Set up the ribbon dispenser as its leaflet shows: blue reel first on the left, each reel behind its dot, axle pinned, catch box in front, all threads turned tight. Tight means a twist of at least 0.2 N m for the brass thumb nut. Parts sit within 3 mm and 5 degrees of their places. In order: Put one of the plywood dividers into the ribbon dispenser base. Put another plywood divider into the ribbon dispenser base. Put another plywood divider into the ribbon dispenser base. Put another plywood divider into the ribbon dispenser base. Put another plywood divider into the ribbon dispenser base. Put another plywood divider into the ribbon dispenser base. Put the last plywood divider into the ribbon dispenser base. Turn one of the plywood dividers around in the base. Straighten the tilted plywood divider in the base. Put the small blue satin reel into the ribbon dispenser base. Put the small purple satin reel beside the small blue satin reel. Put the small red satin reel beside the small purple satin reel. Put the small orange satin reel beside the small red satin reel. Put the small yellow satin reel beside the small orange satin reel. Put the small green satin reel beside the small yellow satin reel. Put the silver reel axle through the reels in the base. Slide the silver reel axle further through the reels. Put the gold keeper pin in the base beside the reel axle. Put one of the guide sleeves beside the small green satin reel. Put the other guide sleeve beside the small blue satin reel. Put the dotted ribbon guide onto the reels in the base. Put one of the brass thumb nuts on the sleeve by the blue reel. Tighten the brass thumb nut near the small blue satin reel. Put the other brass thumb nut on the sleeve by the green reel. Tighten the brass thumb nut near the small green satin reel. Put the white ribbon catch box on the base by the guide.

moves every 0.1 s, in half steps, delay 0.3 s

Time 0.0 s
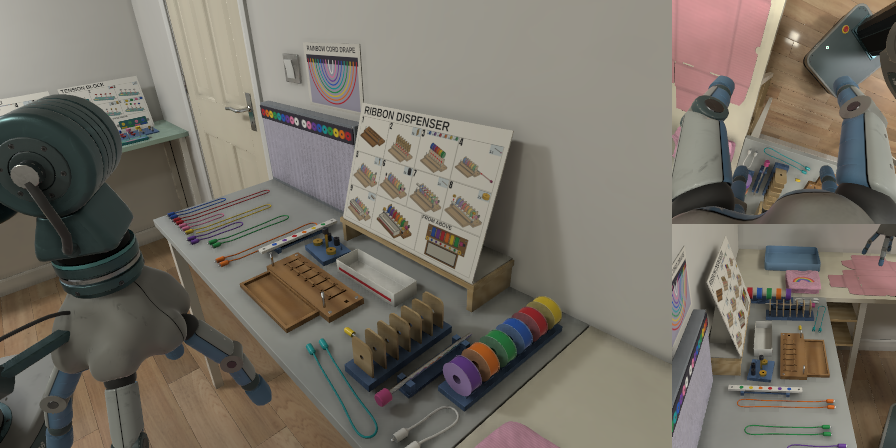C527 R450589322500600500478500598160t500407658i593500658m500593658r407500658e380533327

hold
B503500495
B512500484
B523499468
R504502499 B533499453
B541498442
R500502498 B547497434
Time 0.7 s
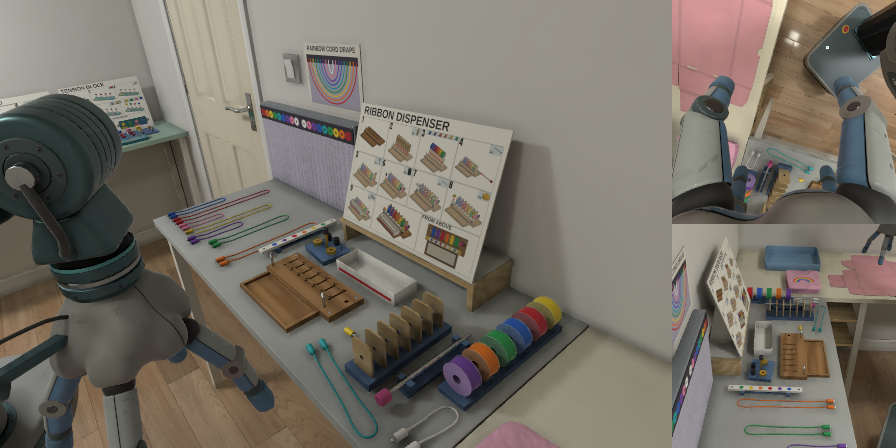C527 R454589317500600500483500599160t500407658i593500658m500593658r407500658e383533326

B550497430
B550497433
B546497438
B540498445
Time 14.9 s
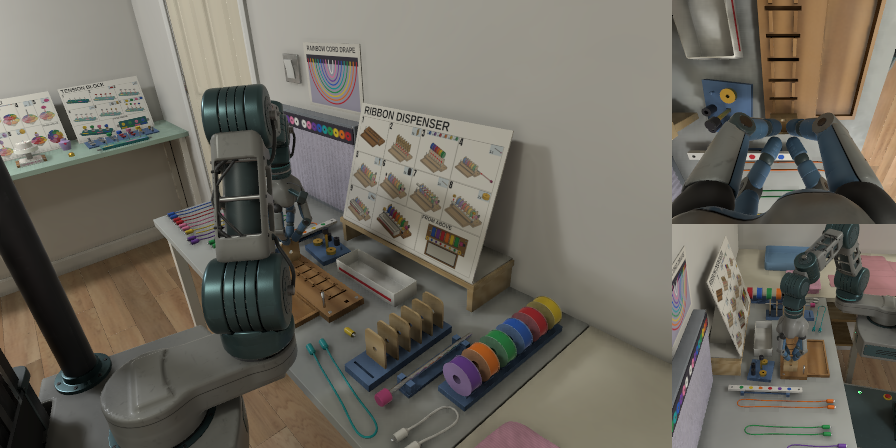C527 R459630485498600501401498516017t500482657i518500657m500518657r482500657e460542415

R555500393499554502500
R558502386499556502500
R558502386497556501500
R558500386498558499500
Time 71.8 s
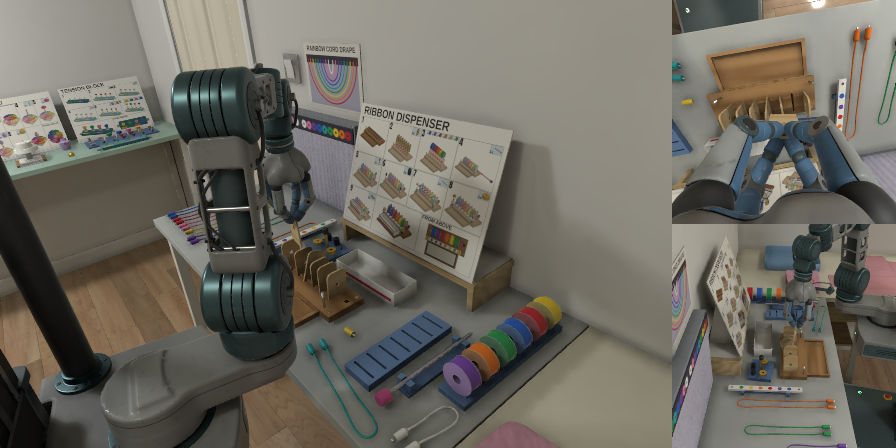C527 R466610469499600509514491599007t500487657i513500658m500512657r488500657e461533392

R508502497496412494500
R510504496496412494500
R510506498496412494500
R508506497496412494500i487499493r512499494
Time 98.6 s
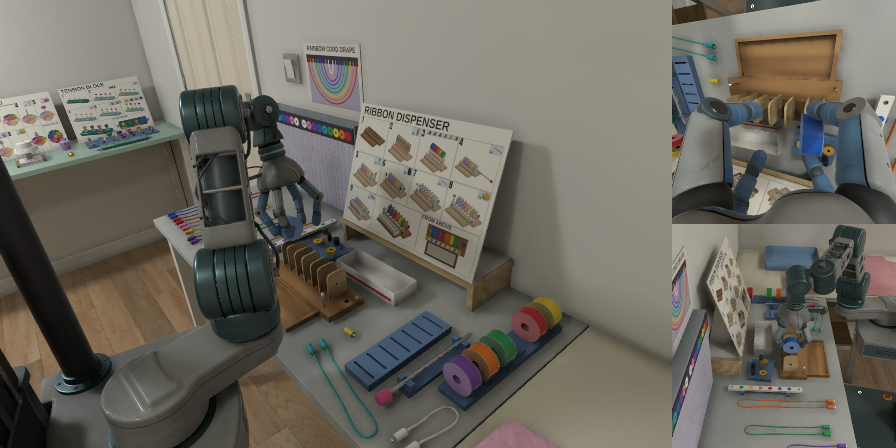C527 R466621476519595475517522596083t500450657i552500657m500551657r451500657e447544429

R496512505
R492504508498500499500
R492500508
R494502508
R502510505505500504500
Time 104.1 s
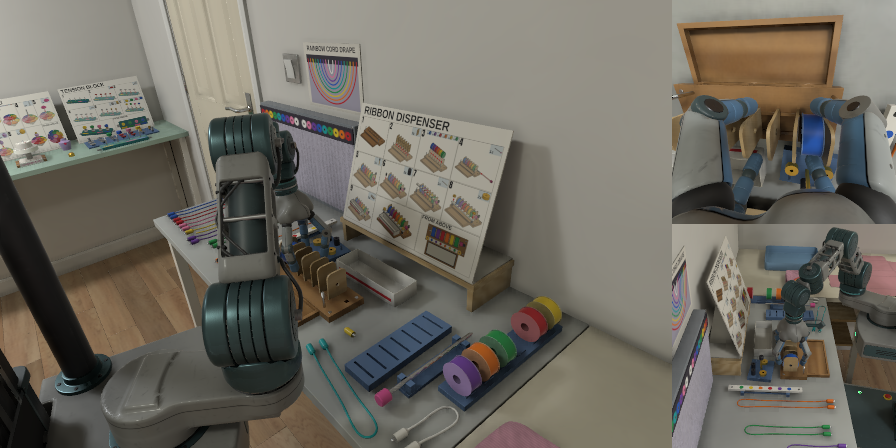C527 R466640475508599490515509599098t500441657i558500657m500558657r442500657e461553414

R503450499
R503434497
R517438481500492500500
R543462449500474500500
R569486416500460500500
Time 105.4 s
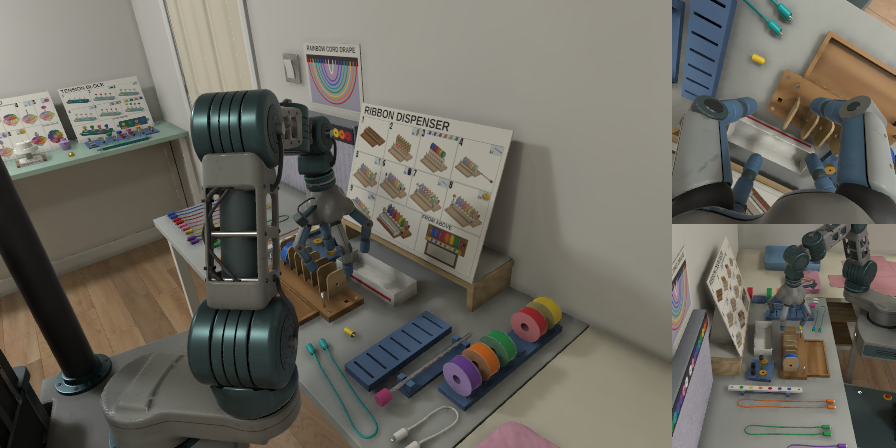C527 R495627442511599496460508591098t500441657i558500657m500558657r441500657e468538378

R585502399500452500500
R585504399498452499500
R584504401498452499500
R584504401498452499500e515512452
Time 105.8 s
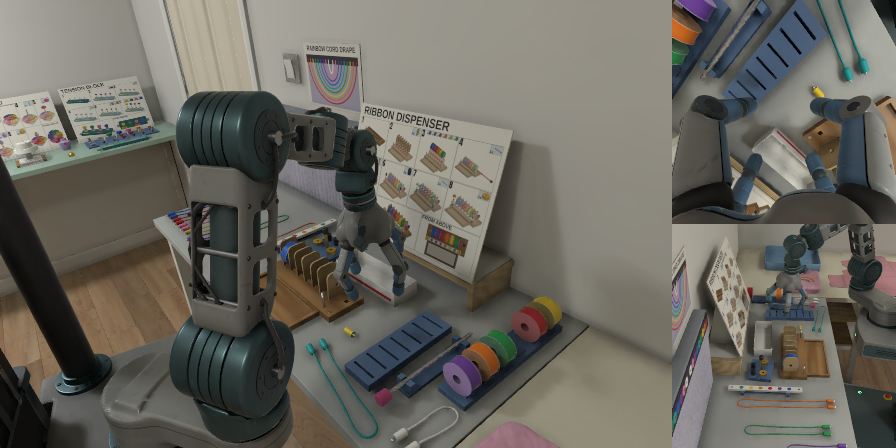C527 R513628422511599500430508571098t500441657i558500657m500558657r441500657e470536363

R584504401500454500500e522512457
R581504404500456500500e526510463
R572504420501460498500
R555508436501468498500
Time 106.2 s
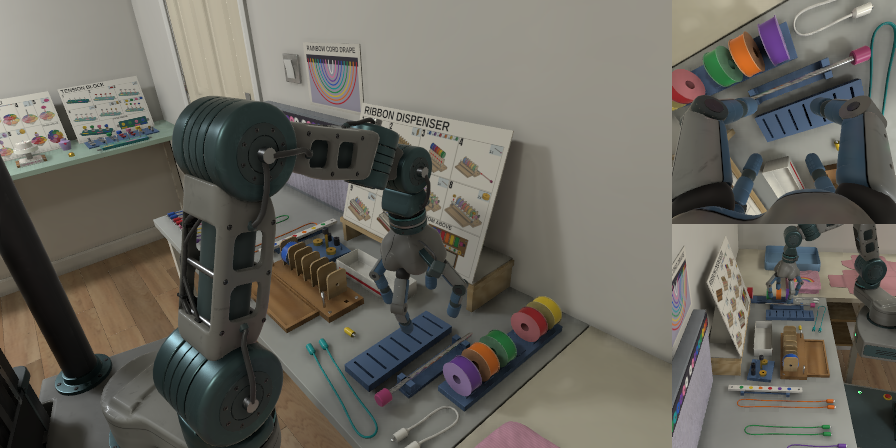C527 R531629401510599503410508543098t500441657i558500657m500558657r441500657e474537353

R533518457500480500500
R518520482
R507512494499498497500
hold
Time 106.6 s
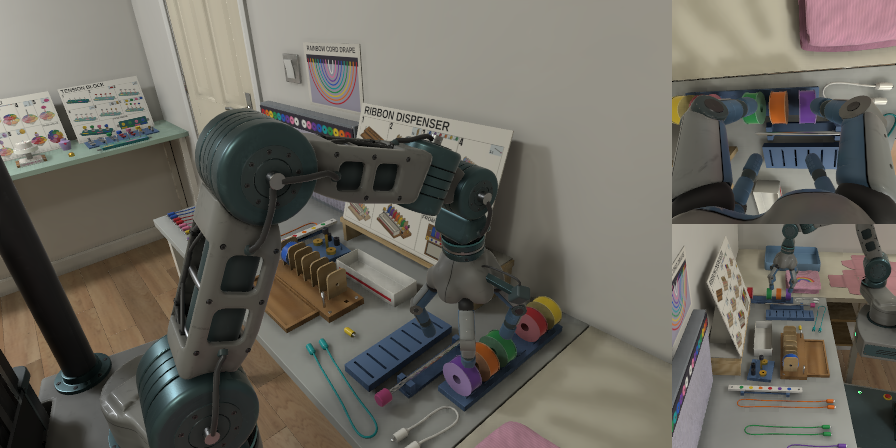C527 R544630385508599507402507518098t500441657i558500657m500558657r441500657e479540349

hold
hold
hold
R499518502
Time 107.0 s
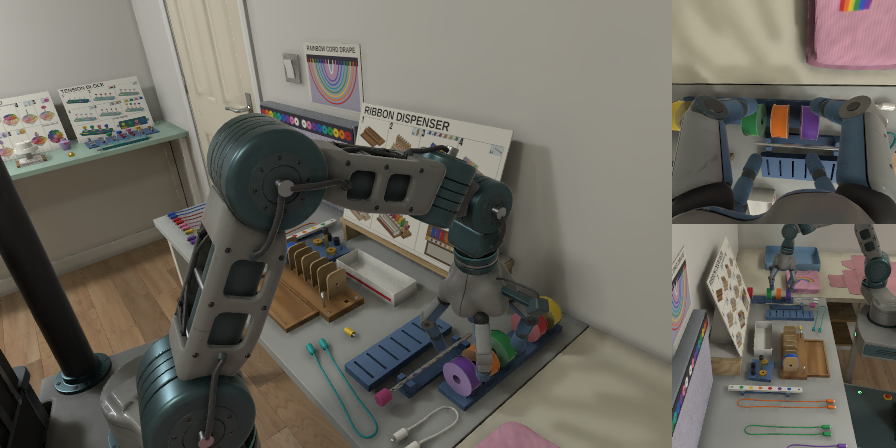C527 R545632383509599506402508515098t500441657i558500657m500558657r441500657e480540349

R499536502
R499544502
R498538499
R498524499
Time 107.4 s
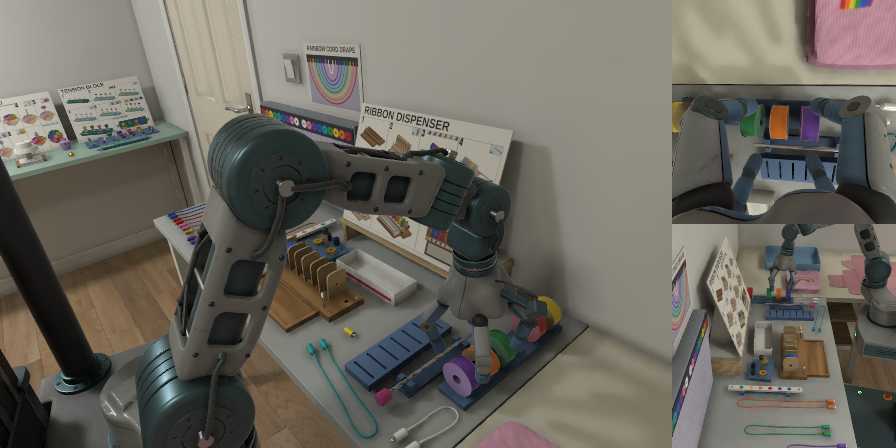C527 R545636384509599506402508516098t500441657i558500657m500558657r441500657e481541350

hold
hold
Rt500506500i494500500m500494500r506500500
Rt500512500i488500500m500488500r512500500
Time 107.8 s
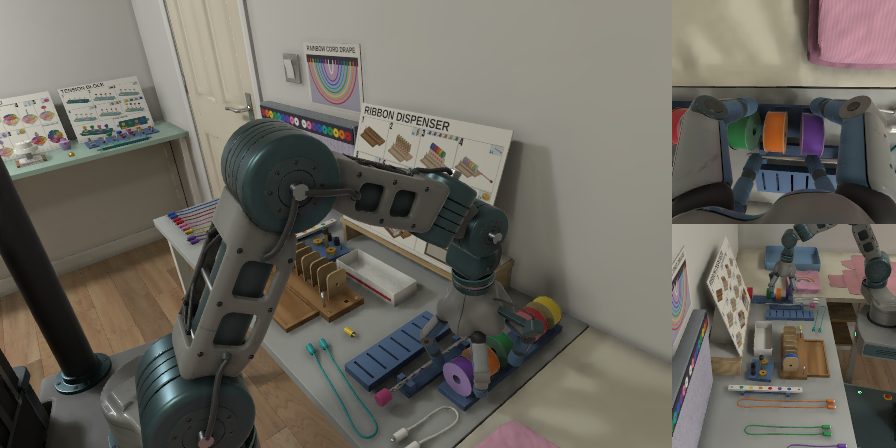C527 R545642384509599506402508516098t500441657i558500657m500558657r441500657e483542350

Rt500512500i488500500m500488500r512500500
Rt500502500i496500500m500496500r504500500
Rt500498500i498500500m500498500r501500500
Rt500497500i498500499m500498499r499500500
hold
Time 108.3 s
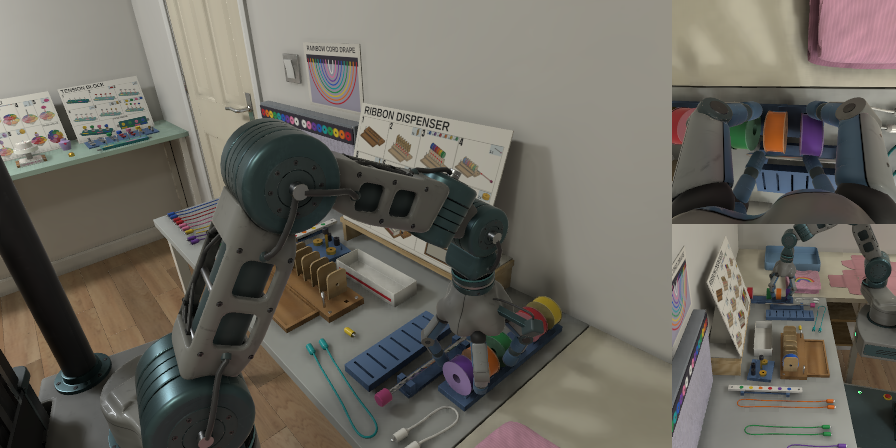C527 R545641384509599506402508516080t500452657i551500658m500551658r451500657e483542350

hold
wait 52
R500478500
R497454503500502500500
R480442522500512500500
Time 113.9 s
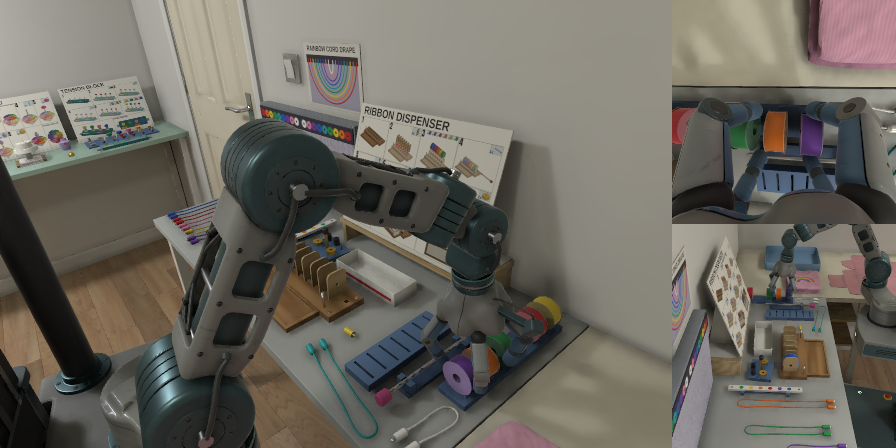C527 R545641384509599506402508516084t500449657i552500657m500552657r451500657e483542350

R459446548499524497500
R436460575498536495500
R420472593499546493500
R413480600499550493500
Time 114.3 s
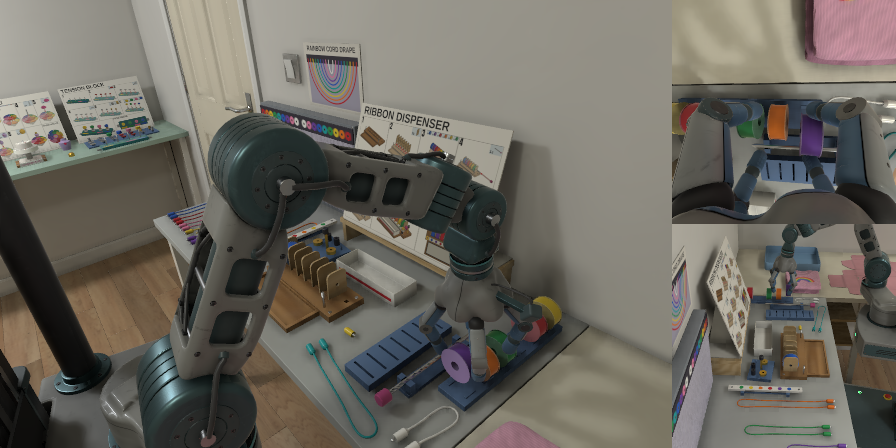C527 R543633386510599506403508522084t500449657i552500657m500552657r451500657e477538350

R412480602498552495500
R413480600498552495500
R413480600499552493500
R413480600499550493500e490510572
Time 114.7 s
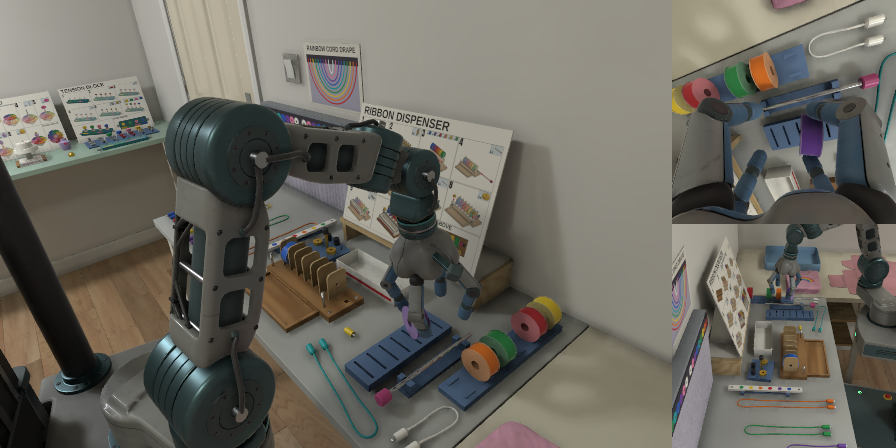C527 R526626405517599500416514552084t500449657i552500657m500552657r451500657e469535358

R414480603500550494500e492516583
R415480601499552493500
R414480603499552493500
R414482603499550493500
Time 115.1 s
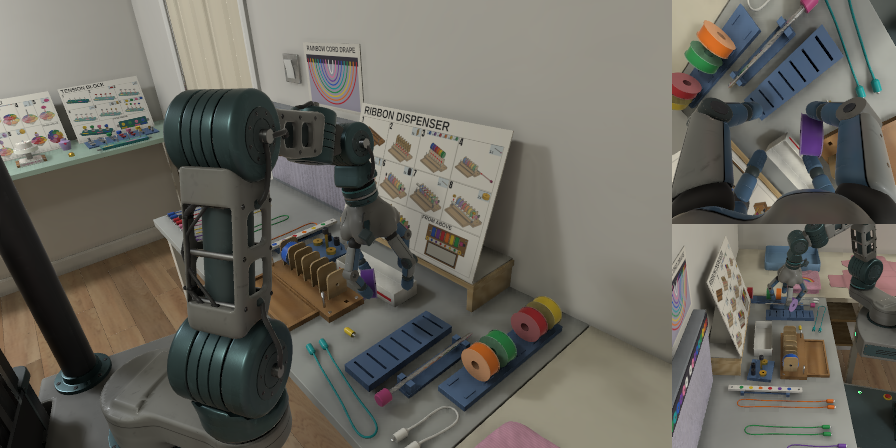C527 R508622426521598493442518579084t500449657i552500657m500552657r451500657e467537372

R416482599499550493500
R419482596499550493500
R422484593498548495500
R430492586498542495500
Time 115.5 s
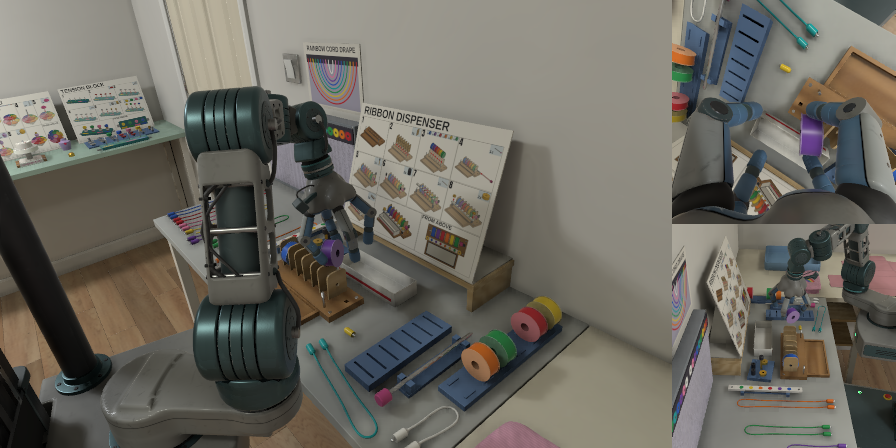C527 R490617447521596484476521595084t500449657i552500657m500552657r451500657e462540396

R439506574498536495500e446510610
R461522547498524495500e468512561
R486536518e498518514
R503530499
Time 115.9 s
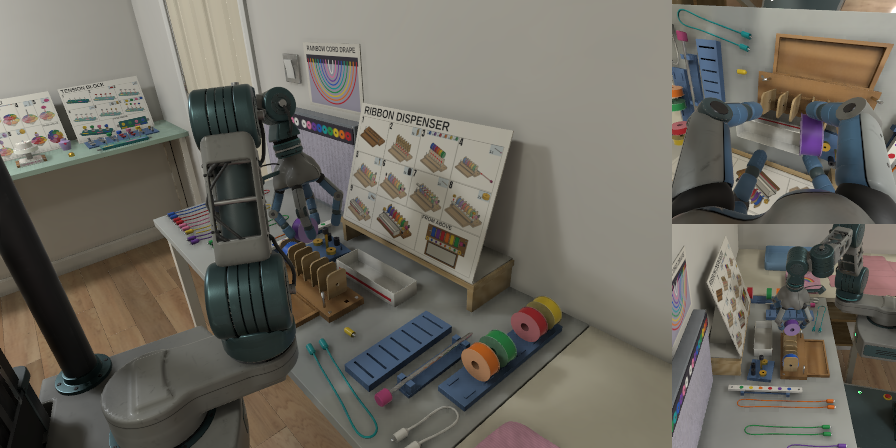C527 R474615466518596477509522597084t500449657i552500657m500552657r451500657e451543422

hold
hold
hold
hold
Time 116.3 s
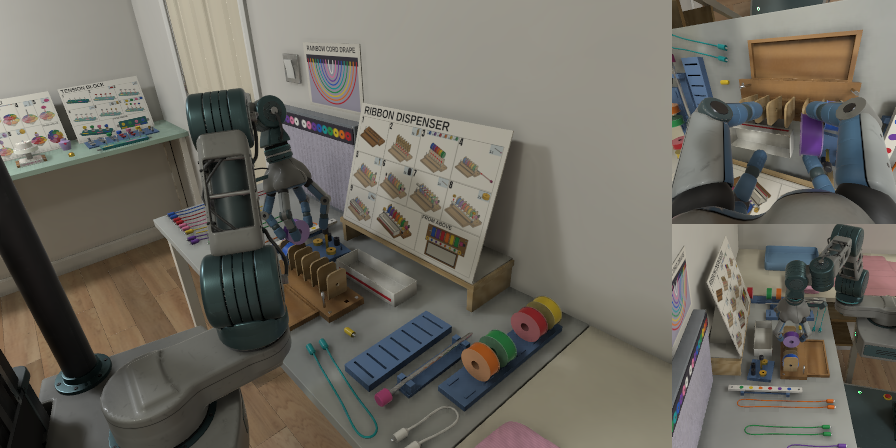C527 R470621470519595474517523596084t500449657i552500657m500552657r451500657e451546424

hold
R500500500
hold
hold
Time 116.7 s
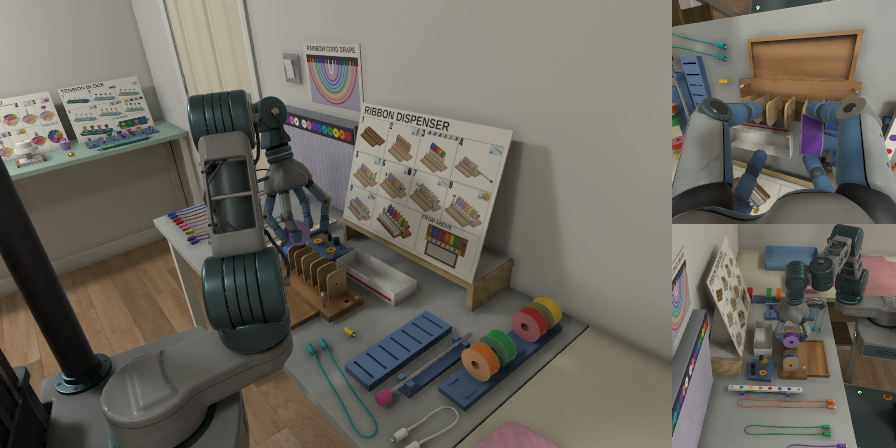C527 R470621470518595475516522596084t500449657i552500657m500552657r451500657e451546424

hold
R500508500499500497500
R500514500495500496500
R497512503
R495506507
R495500507
R497500507502500501500
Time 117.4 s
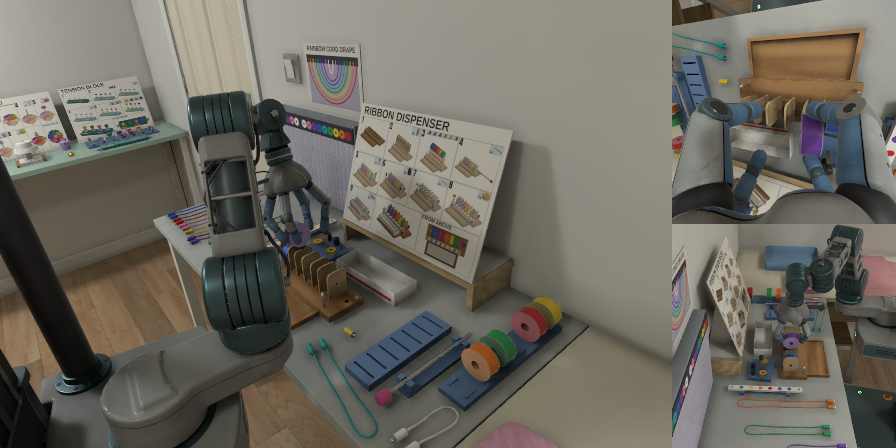C527 R470622470520594473517524596084t500449657i552500657m500552657r451500657e450547426

R501508503505500504500
R504516495510500506500
R506524490515500511500
R505530489518500514500
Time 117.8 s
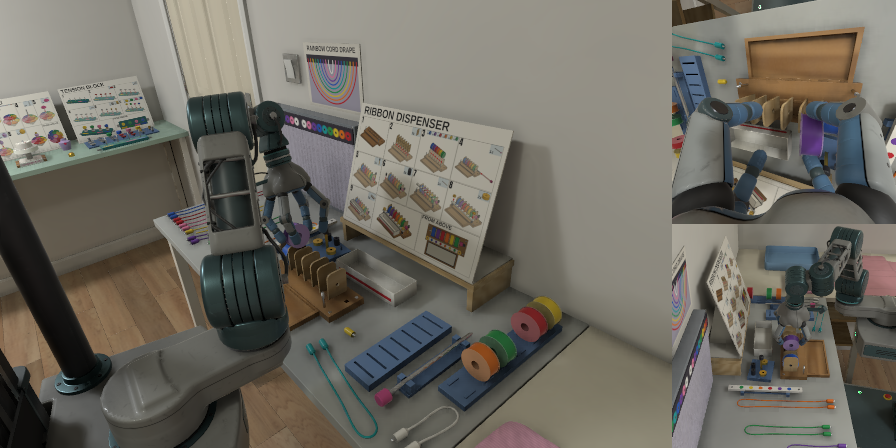C527 R469623471520594473517524596084t500449657i552500657m500552657r451500657e451548425

R505542489519500517500
R504552491518500514500e513588436
R502554494511500509500
R498550499
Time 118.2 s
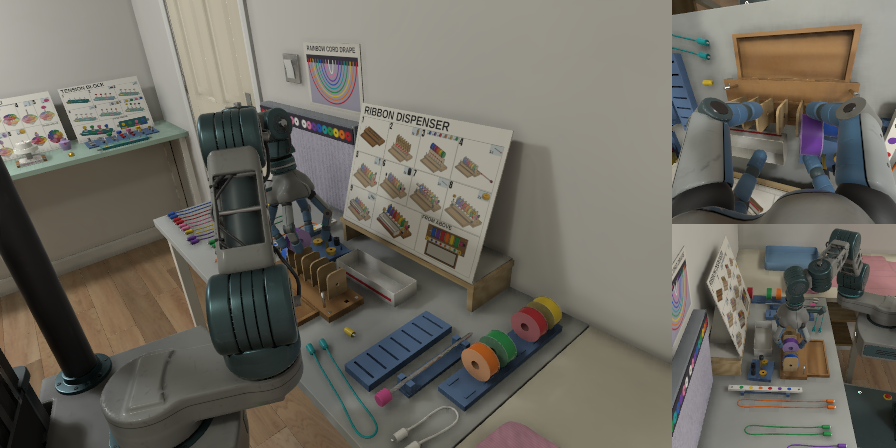C527 R470629470513598483516515598084t500449657i552500657m500552657r451500657e458557412

R500532500
hold
R500500500
hold
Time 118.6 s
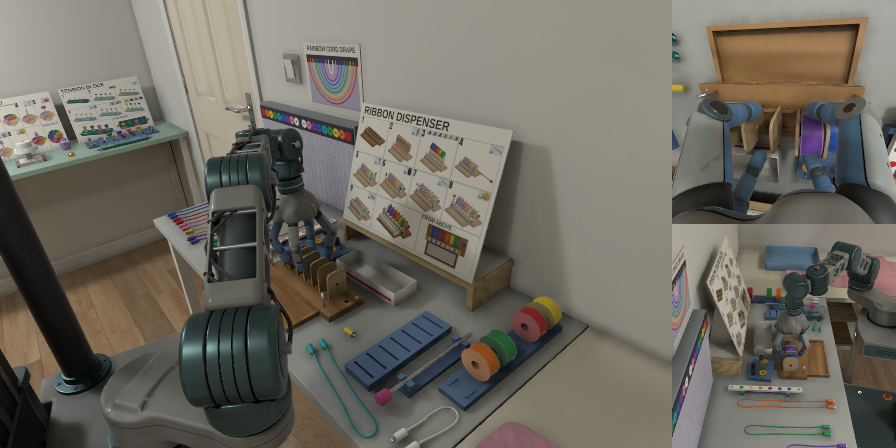C527 R470640469508599488515510598084t500449657i552500657m500552657r451500657e458569407

hold
hold
R500500500
hold
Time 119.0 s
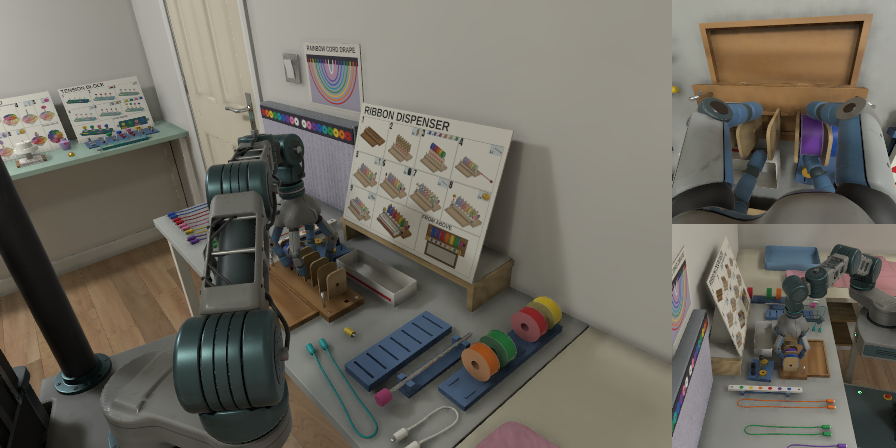C527 R471640469508599489515510598084t500449657i552500657m500552657r451500657e458570407

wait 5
Rt500497500i501500500m500501500r497500500
Rt500494500i505500500m500504500r493500500
Rt500493500i507500500m500506500r491500500
Rm500506500
Rt500497500m500504500
hold
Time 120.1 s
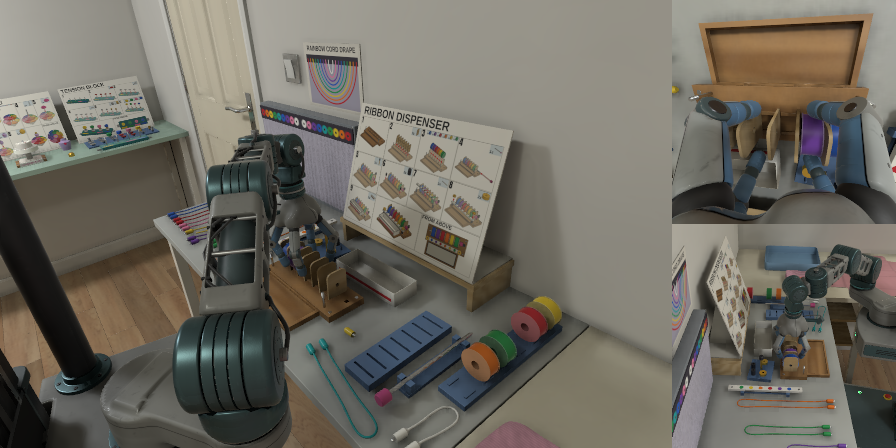C527 R471640469508599489515510598091t500444657i555500657m500555657r446500657e458570407

hold
R500492500
R500472500
R503450499
R509432495500504500500
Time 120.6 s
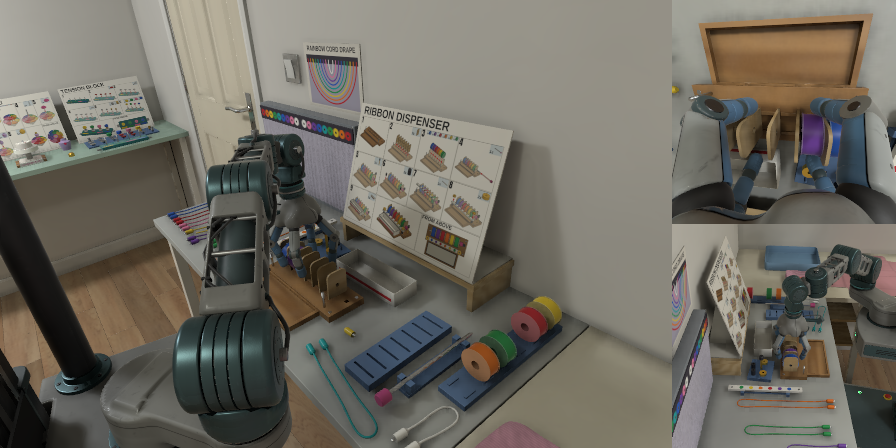C527 R471640469508599489515510598098t500442657i558500657m500558657r442500657e458569407

R525432482500512500500
R561458456500528500500
R596488431500544500500
R614502419500552500500
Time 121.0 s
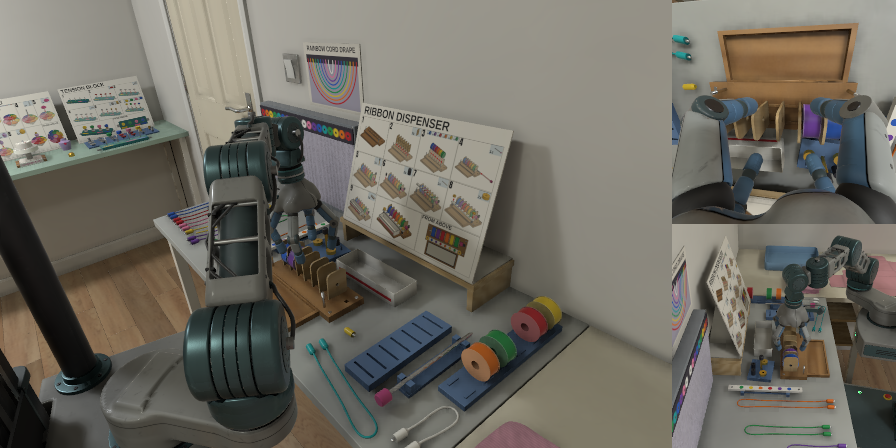C527 R473627468507599489518509598098t500442657i558500657m500559657r442500657e459559406

R616506418500554500500
R616506418501554498500
R616506418501554498500
R616504418500554500500
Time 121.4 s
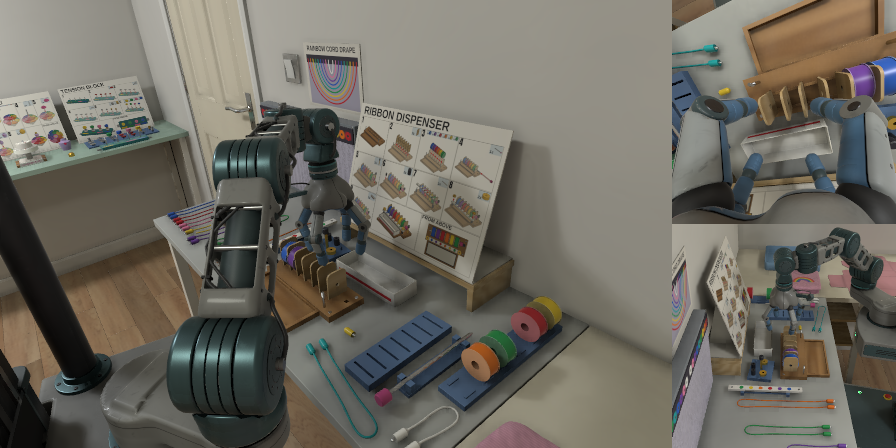C527 R494626452503599488551509586098t500442657i558500657m500559657r442500657e468559396

R616504418500552500500
R617506416501552498500e558514474
R616506418501554498500
R616506418501554498500
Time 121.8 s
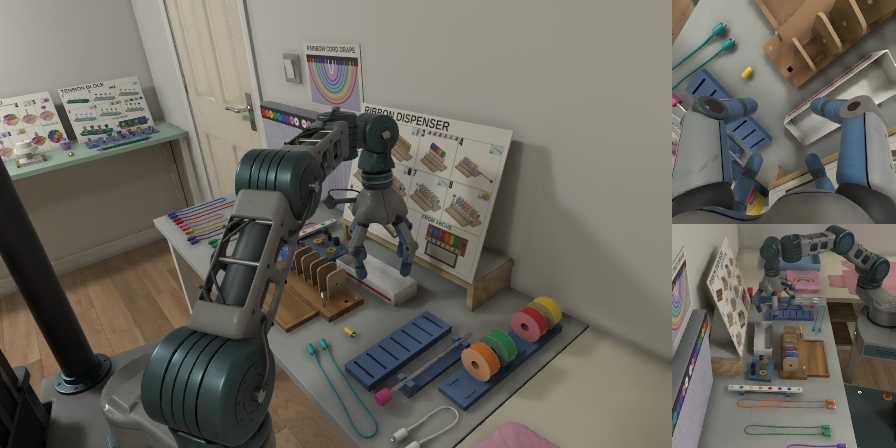C527 R519627435498599488580509560098t500442657i558500657m500559657r442500657e479561388

R616506418501554498500
R614504418501552498500
R611504420501550498500
R602506427501548498500
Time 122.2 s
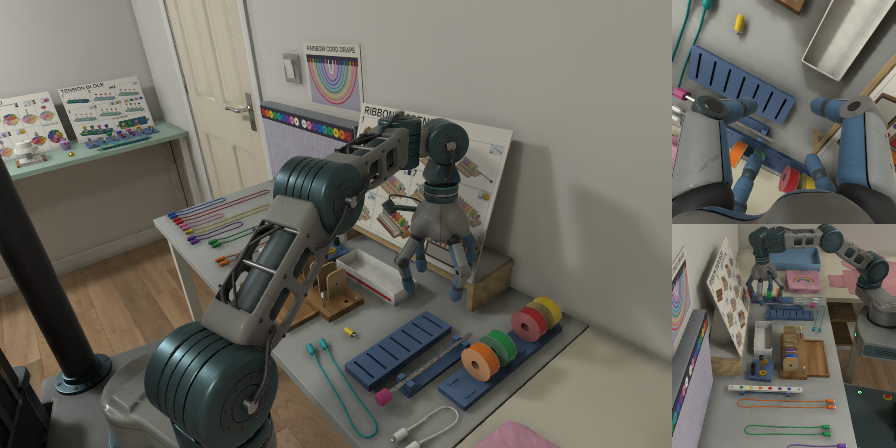C527 R543628418494599490597508524098t500442657i558500657m500559657r442500657e493564383

R585508440501540498500
R557516461501526498500
R530520480501514498500
R512514492
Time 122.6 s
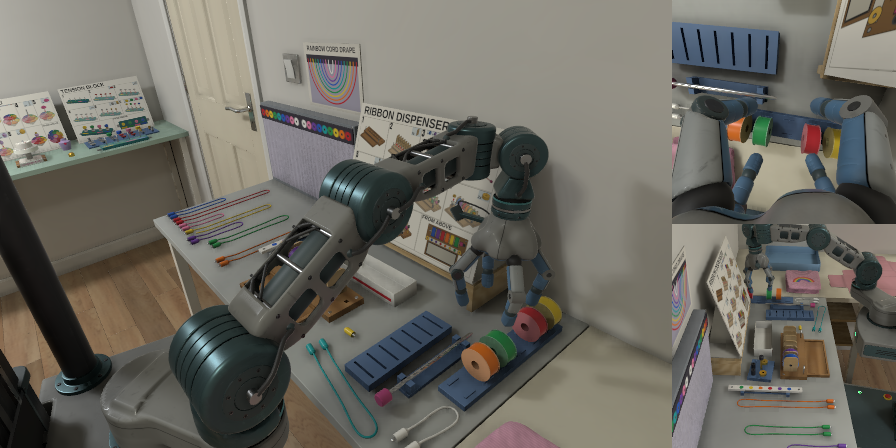C527 R564630403491599493599508490098t500442657i558500657m500559657r442500657e508566380

hold
hold
hold
R500500500
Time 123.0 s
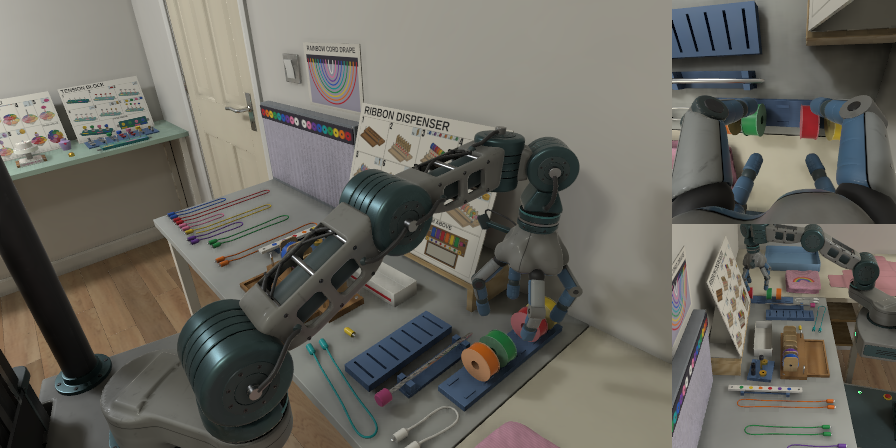C527 R568633400491599494598508484098t500442657i558500657m500559657r442500657e511569380

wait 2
R500518500
R500536500
R500544500
R500538500
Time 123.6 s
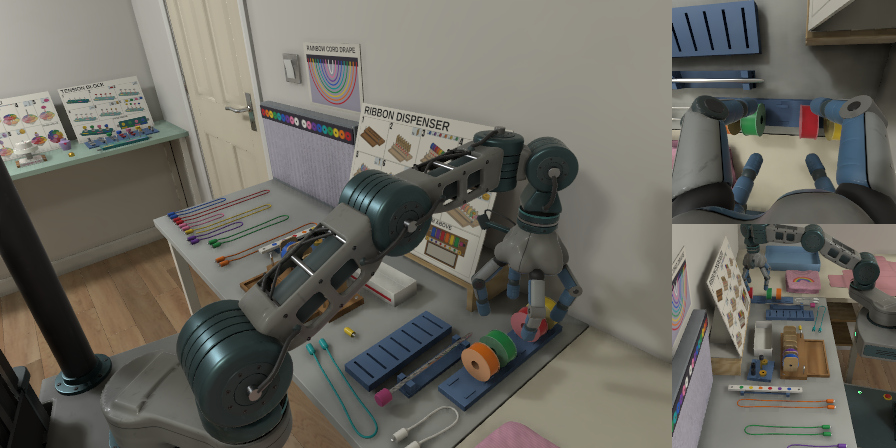C527 R568633400492599494599507484098t500442657i558500657m500559657r442500657e511571380

R500524500
hold
hold
Rt500506500i494500500m500494500r506500500
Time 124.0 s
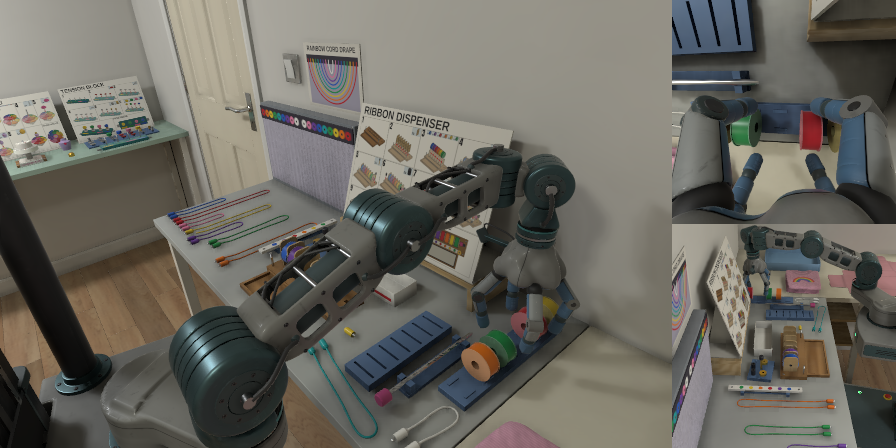C527 R568641400491599494598507484098t500442657i558500657m500559657r442500657e511578379

Rt500512500i488500500m500488500r512500500
Rt500512500i488500500m500488500
Rt500502500i496500500m500496500r504500500
Rt500499500i497500500m500497500r501500500
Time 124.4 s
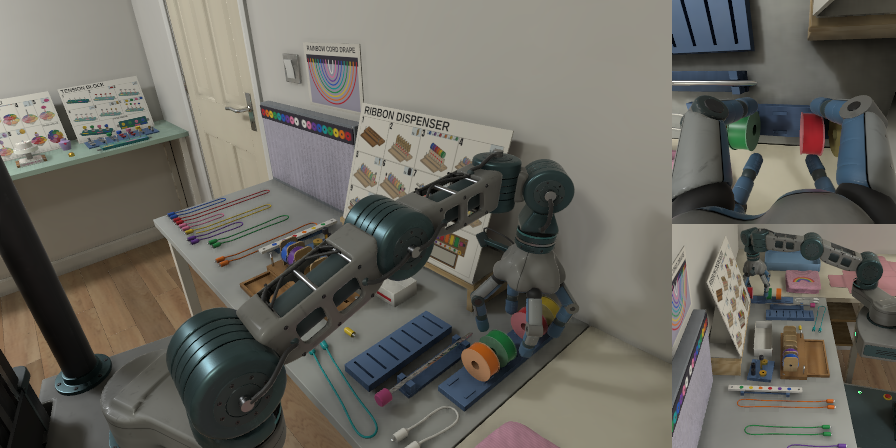C527 R568641400492599494598507484093t500444657i556500657m500557657r444500657e511578379

hold
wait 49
R500476500
R494452504499498502500
R469442522497484501500
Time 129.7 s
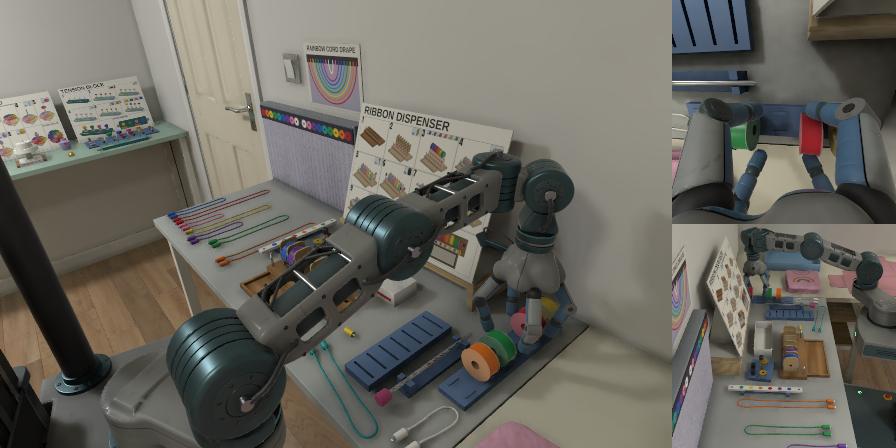C527 R568641400492599494598507484082t500450657i551500658m500551658r452500657e511578379

R439448544496470500500
R409462564493456501500
R390476573491448501500
R383484579491444501500
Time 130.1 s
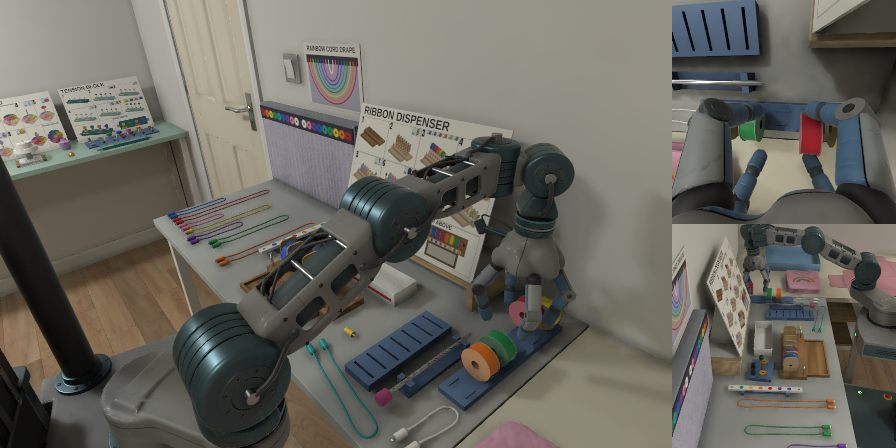C527 R564632403492599493599508492082t500450657i551500658m500551658r452500657e506567381

R380482580490444502500
R382482581492444503500
R381484583492444503500
R380484580490444502500
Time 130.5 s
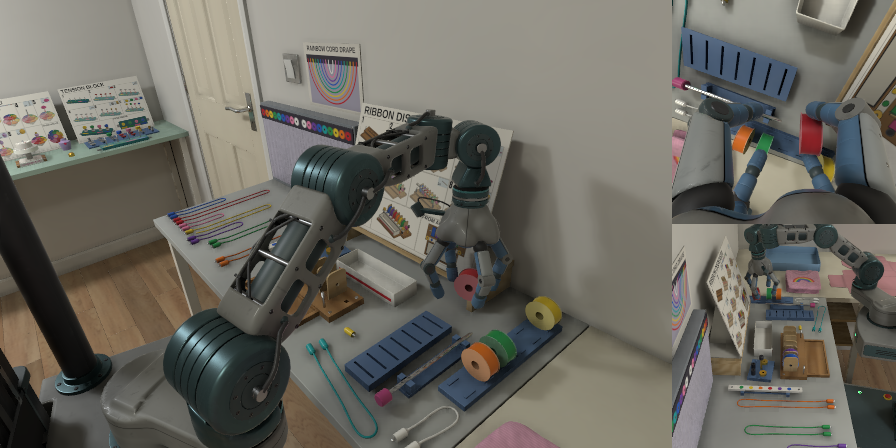C527 R542627418496599485596508528082t500450657i551500658m500551658r452500657e490556386

R382484581490444502500
R382484581490444502500
R383484579492444503500
R383484579492444503500
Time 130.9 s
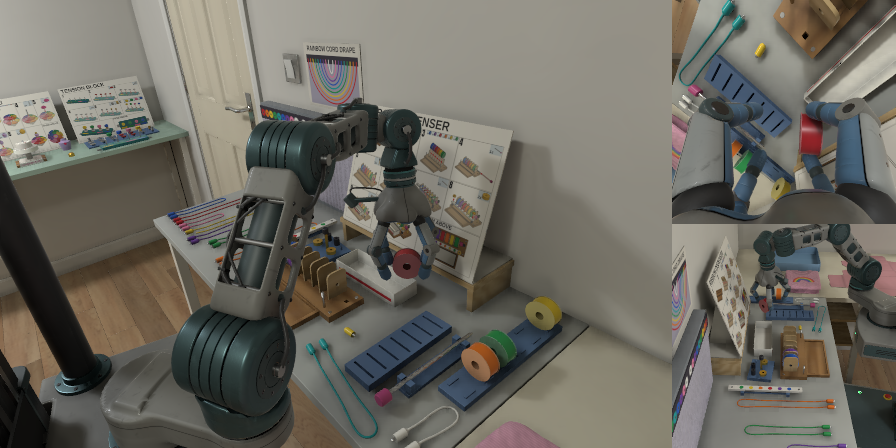C527 R517623435503598478576512564082t500450657i551500658m500551658r452500657e477549395

R384484577491444501500
R393484570491448501500
R407490561493456501500
R437504543496470500500
